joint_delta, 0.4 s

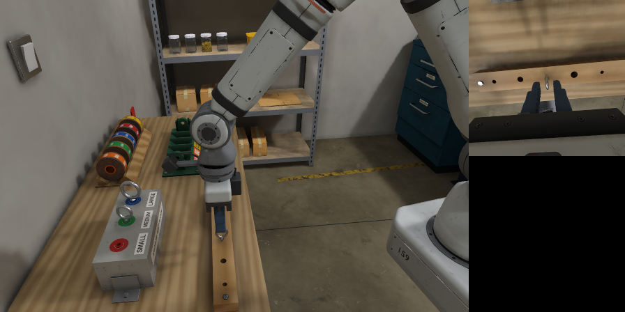R joints 23 29 113 0 38 -13, 508 -190 81, 1 0 -100, -18 -98 0, 21. Torso joints 532. Base. Camera 588 312 535, -20 -84 -50, -97 25 -4

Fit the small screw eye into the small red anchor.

R500517502500481495500 B500500500
